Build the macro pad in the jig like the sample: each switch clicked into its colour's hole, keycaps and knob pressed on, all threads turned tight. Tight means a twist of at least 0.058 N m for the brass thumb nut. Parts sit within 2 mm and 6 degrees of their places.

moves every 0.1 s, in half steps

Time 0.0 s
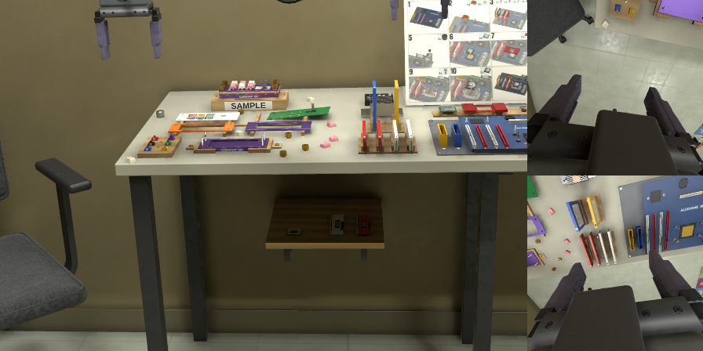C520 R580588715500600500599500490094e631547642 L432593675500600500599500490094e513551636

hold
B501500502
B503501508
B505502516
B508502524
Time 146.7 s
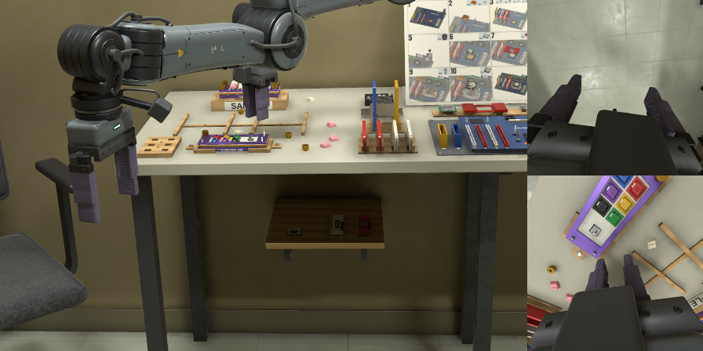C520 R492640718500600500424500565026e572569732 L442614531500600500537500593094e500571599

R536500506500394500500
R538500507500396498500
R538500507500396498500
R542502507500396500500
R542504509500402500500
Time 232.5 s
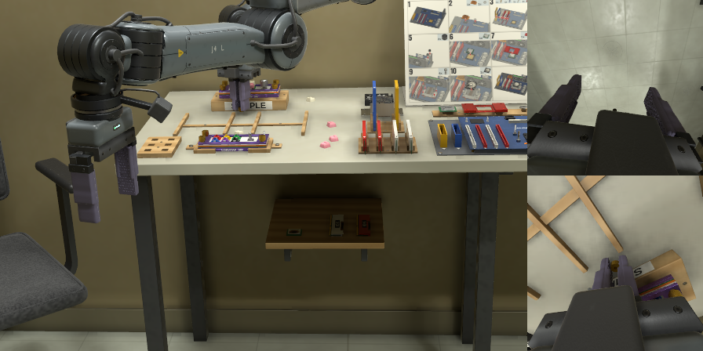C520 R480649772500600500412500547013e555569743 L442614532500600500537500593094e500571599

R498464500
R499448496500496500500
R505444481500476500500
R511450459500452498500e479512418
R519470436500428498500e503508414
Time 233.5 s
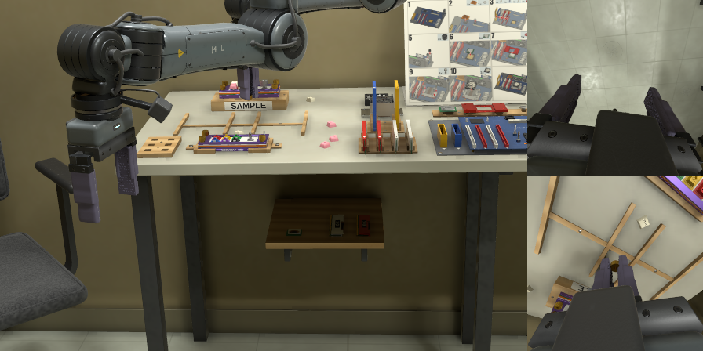C520 R487636743500600501424500435013e562571720 L442614532500600500537500593094e500571599

R519502425498402500500e535494504
R519500427500402500500e530494511
R519500425500402500500e527496515
R518500423498404500500e522494522
R517502426498412500500e514494530
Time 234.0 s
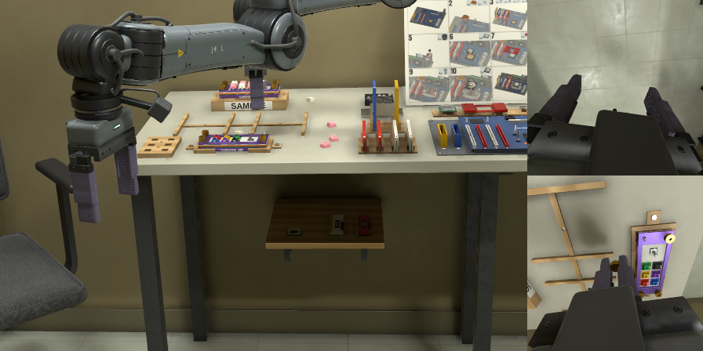C520 R492636722500600500508500400013e571570724 L442614532500600500537500593094e500571599

R516506432500422500500e505496538
R512514445500436500500e491498552
R510522457498450500500
R506528479498466500500
R501530496500480498500
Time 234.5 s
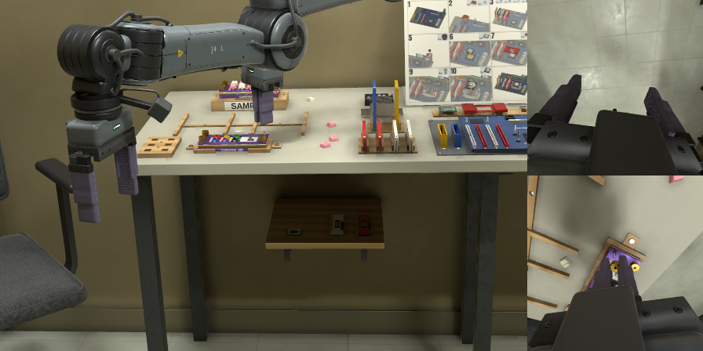C520 R495641710500600500555500417013e568569741 L442614532500600500537500593094e500572599

R500520502500490500500
R500506500498498500500
R500500502
hold
hold
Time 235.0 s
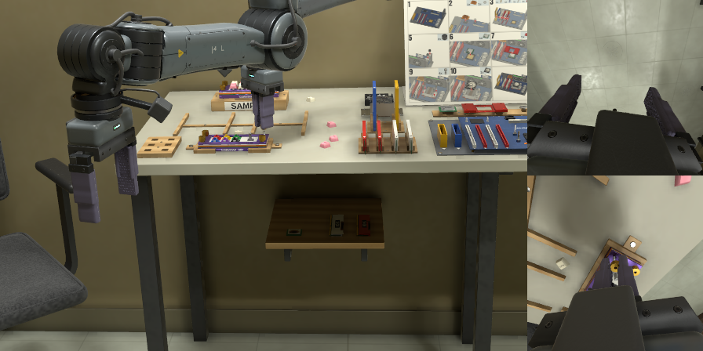C520 R495643711500600499557500418013e567568745 L442614532500600500537500593094e500572599

R498502502
R500506502
R500506502500500502500
R500504500
R500504500
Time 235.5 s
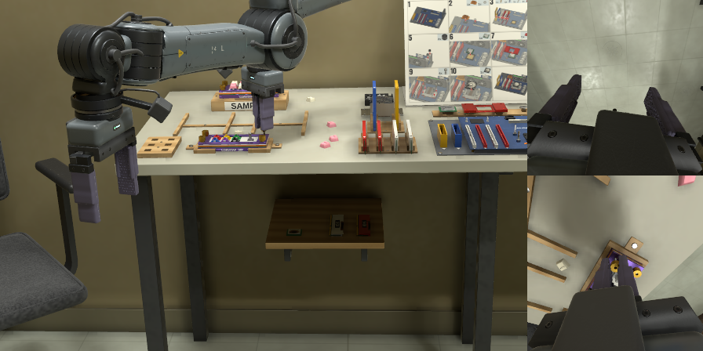C520 R495644711499600500557500418013e566567748 L442614532500600500537500593094e500572599

R500506500
R500508500
R500510500
R500514500
hold
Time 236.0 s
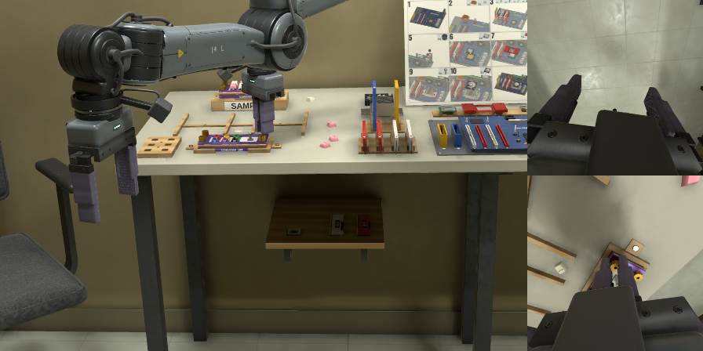C520 R495646711499600500557500418013e565567750 L442614532500600500537500593094e500572599

R500504498
hold
hold
R500504498500526500500
R500504498500554500500
R500504498500578500500e536504463
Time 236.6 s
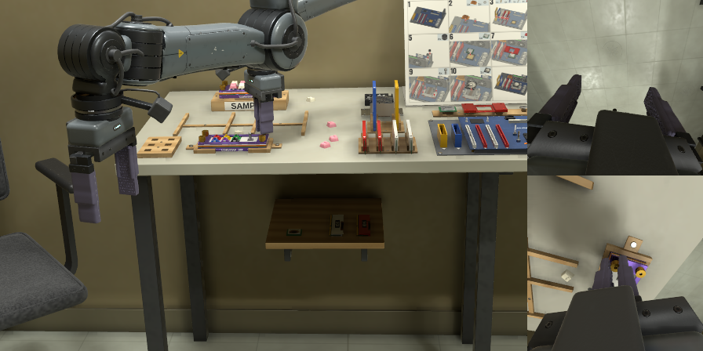C520 R495646711499600500533500406013e567567747 L442614532500600500537500593094e500571599

R500504498498594500500
R500504498498600500500
R498504500498602498500
R498504500498602498500
R498502500500602500500
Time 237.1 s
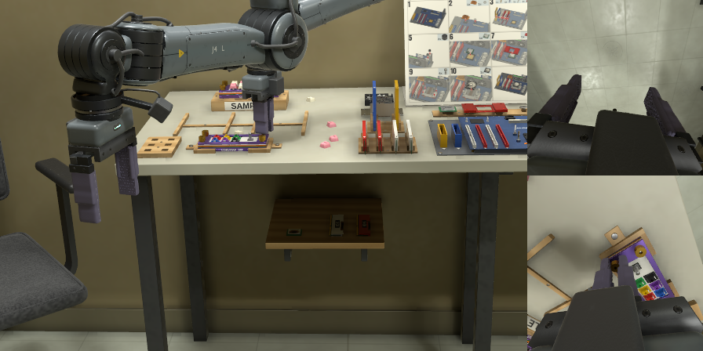C520 R495646711500600500442500418013e576567736 L442614532500600500537500593094e500572599

R498502500500602500500
R500502500500602500500
R500502502500602500500
R500502502498602500500
R500502502498602500500e508500466
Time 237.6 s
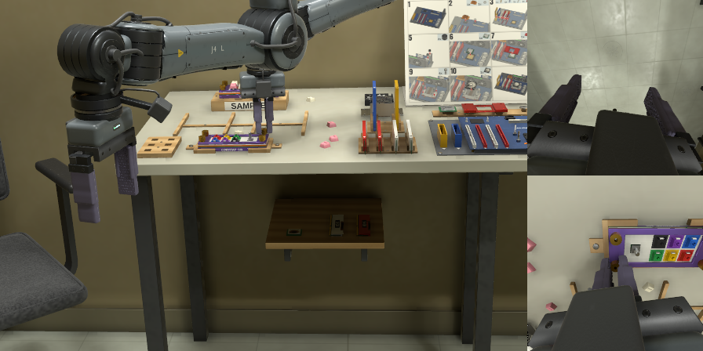C520 R495646711499600500400499501013e580567730 L442614532500600500537500593094e500572599

R500502502500602500500
R500502502500602498500
R502502502500602498500
R502502502500602500500e497502460
R502502502498602500500
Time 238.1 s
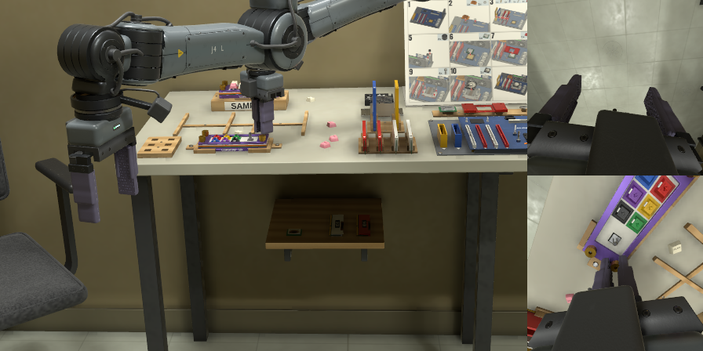C520 R494646711499600500445500584013e580567721 L442614532500600500537500593094e500572599

R502502500500602500500
R502502500500602498500
R502502498498602498500
R502502498498600500500
R502502498498600500500
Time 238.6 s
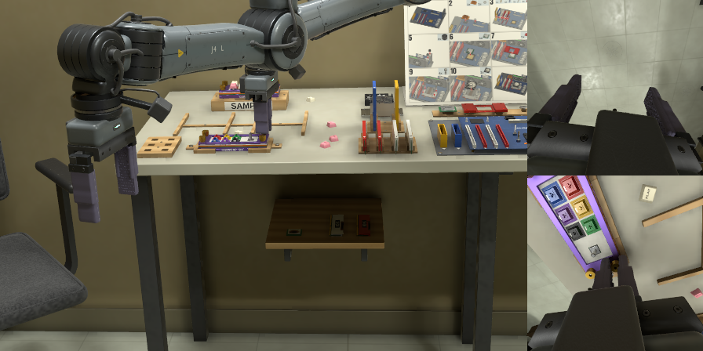C520 R494646711499600500529500596013e576567709 L442614532500600500537500593094e500572599

R502502498498600500500
R503502495498600500500e481488438
R501502496498602500500e491494471
R502502498498602500500e499498492
R501502496498600500500e502498500
